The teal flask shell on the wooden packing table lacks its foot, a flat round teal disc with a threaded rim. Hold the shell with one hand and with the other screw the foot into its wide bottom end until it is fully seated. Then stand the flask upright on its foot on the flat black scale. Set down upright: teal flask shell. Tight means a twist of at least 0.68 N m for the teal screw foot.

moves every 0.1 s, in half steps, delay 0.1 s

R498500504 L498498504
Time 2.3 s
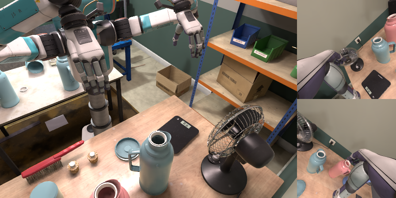C542 R465583365500600500555500417093t515490622i521603619m504605623r487605619l472601598e376571377 L537593427500600500445500583093t515510622i521397619m504395623r487394619l472398598e549585517

Lt500502500i500498499m500499500
R496498503 Lt500509498i500490495m500494497r500497499l500499500
Lt498518493i500480488m500485491r500491495l499494496
Lt500522487i500476483m500479486r500480487l499489492
L497500501t502519485i500484486m500480485r500480485l498483485
Lt500509490m500490490r500485488l498485484
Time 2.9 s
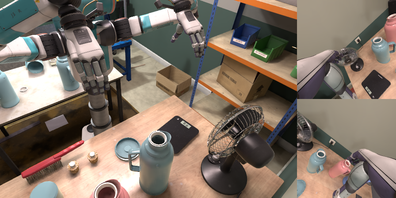C542 R465583365500600500555500417093t515490622i521603619m504605623r487605619l472601598e376571377 L537592427500600500445500583093t514531613i521374606m504377612r487380611l471391593e549585517

Lt500503495i500497495m500494493r500494494
Lt499501498r500495495
Lt500500499i500501501m500499500r500499498
R495502502501500498500 L496504498496498503500t500497502i500505505m500505505r500506505l501504505
R488508497502498496500 L494512493493496506500t500495503r500506505
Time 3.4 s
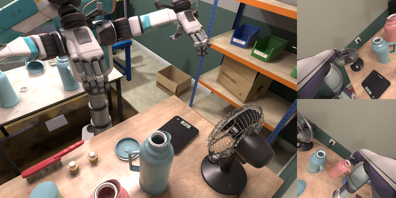C542 R465583365500600500555500417093t515490622i521603619m504605623r487605619l472601598e376571377 L537593427500600500445500583093t515537605i521370599m504369603r487369601l469378579e549585517

R476516491505494494500 L491528482484490510500t500495503i500506505m500506505r500505504
R463524485510490489500 L486548469474486518500t500495503i500505504m500505504r500503503l501502502
R450534479513488486500 L481564456467480524500t500499501i500502501m500501500
R441540474516486485500 L479576446462476529500t500492505i500505503m500503501
R439544471517486484500 L478582443459476531500t500498501i500501501m500501501
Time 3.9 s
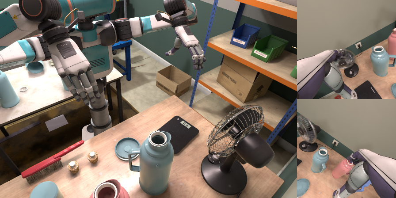C542 R456590361509599509562501421093t515490622i521603619m504605623r487605619l472601598e364580376 L533605417485596477433507574093t515530609i521378606m504376610r487376608l470383585e551592520

R439546471517486482500 L478584443457476530500t500497502i500501501m500501501
R439544471517486484500 L477586445457474530500t500490506i500505503m500503502
R439544471517486484500 L477586445456474532500t500501501i500499500m500500501e507548477
R439544471517486484500e448540522 L476586442456474532500t500503499i500499499
R439546471517486484500e454534522 L475586442459474531500
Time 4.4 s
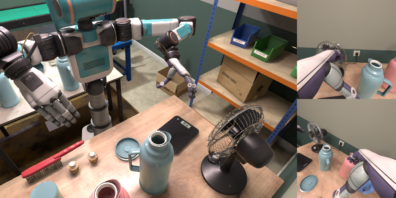C542 R440603353522594526572502431093t515490622i521603619m504605623r487605619l472601598e343597380 L527628399470572437415509552093t515524615i521381609m504378612r487377608l470383585e552606520

R443542475515486483500e467526518 L474580448459476530500
R451538477513488486500 L478572452463478527500
R465528481510490489500 L487554463473484520500
R478518490507494494500 L491534476481488513500
R486508498504498497500 L494516490
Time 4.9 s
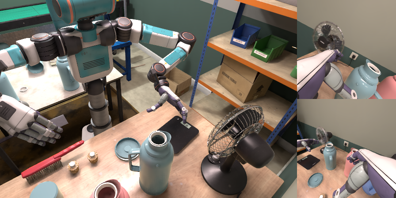C542 R427613346531586540580500440093t515490622i521603619m504605623r487605619l472601598e331604388 L521646385469541414406501534093t515528612i521379607m504377612r487377608l470383585e552624508

L497504501496498503500
L499498502
L499498502
hold
hold
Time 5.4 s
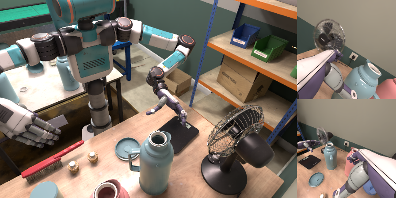C542 R426614346531586541580500440093t515490622i521603619m504605623r487605619l472601598e330605388 L521648384470537412405499532093t515528612i521379607m504377612r487377608l470383585e551628506

hold
hold
L497496505
R497498507 L496496505
R497498505
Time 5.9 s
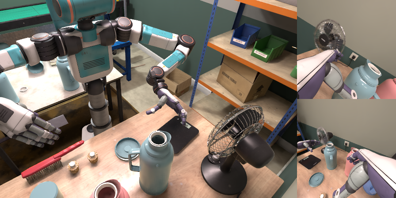C542 R426614346531586541580500440093t515490622i521603619m504605623r487605619l472601598e330605388 L521648385470537412405500532093t515528612i521379607m504377612r487377608l470383585e551628507

R496498503
hold
hold
L496500494t500498502i500501501m500504502r500504503
L493504481t500495504i500499500m500502501l501503503
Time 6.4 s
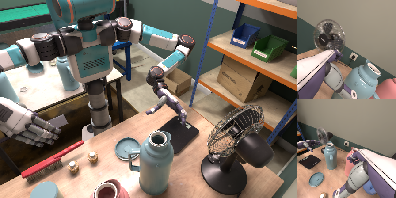C542 R426614347531586541580500440093t515490622i521603619m504605623r487605619l472601598e330605389 L520648384470537412405500532093t515528612i521379607m504377612r487377608l470383585e551628506

R501498503500498500500 L488508464t501488507i500504503m500505502r500503502e488530450
L485512447499498497500t500500501i500502502m500501501l500499500e483540437
L481518433t500497502i500502501m500501501l500501501
L478516430t500489505i500506503m500504502
R496500503 L480512435500500500500t500502498i500501501m500500501e472534429
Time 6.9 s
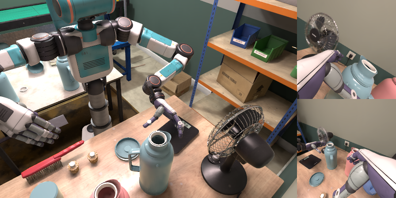C542 R426613347531586541580500441093t515490622i521603619m504605623r487605619l472601598e330604389 L516651370471537412405501532093t515521617i521382609m504381614r488381611l471385587e548635494

R500500500 L484508444t500499500i500503501m500502500e471534440
L488504459t500509495i500498499m500498499
L490500471
L491498482
L494498490i500499500
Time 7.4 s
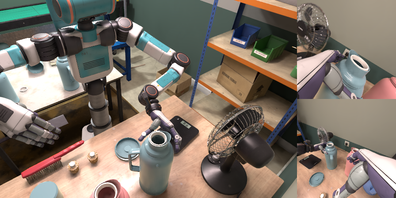C542 R426614346530586542581500441093t515490622i521603619m504605623r487605619l472601598e330605388 L513653357471538412405501532093t515523616i521383610m504382614r488381611l471386588e542641480

hold
L496496503
L496498503
R499500502
R499500502 L498500499
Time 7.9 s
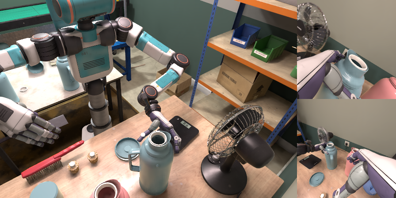C542 R426614347531586542581500441093t515490622i521603619m504605623r487605619l472601598e330605388 L513653356471538412405501532093t515524615i521383610m504382614r488381611l471386588e541641479

R498498504
Lt500496501i500504502m500503502r500504503l500500501
Lt500493503i500507505m500506505r500508505l501503503
Lt500490505i500510507m500509507r500510506l501507506
Lt500489506i500511507m500511507r500511506l500509507
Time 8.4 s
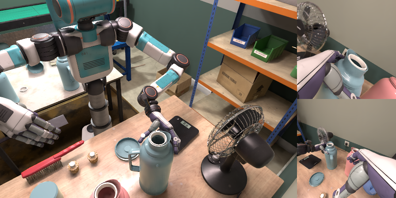C542 R426614346531586542580500441093t515490622i521603619m504605623r487605619l472601598e330605388 L512653356471538412405501532093t515520617i521387614m504385618r488386614l472388590e541641478

Lt500493504i500511505m500511504r500499500l500510507
Lt500499501i500510504m500511502l500509506
Lt500509495i500510503m500501500l500509505
Lm500499500r500499499l500498499
Li500506502
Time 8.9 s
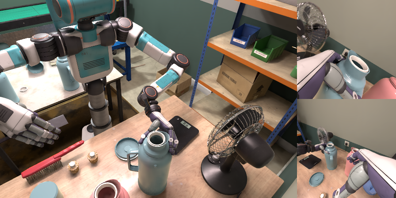C542 R426614346531586541580500441093t515490622i521603619m504605623r487605619l472601598e330605388 L513653356471538412405501532093t515519618i521404621m504396623r488386615l472401599e541641478

Li500507501
Lt500499500i500499500m500501500r500501501l500499500
Lt500482506i500507501m500506501r500503501l500502501
Lt502461507i499519501m500514501r500506502l500503502
Lt503449503i499528500m500517501r500508503
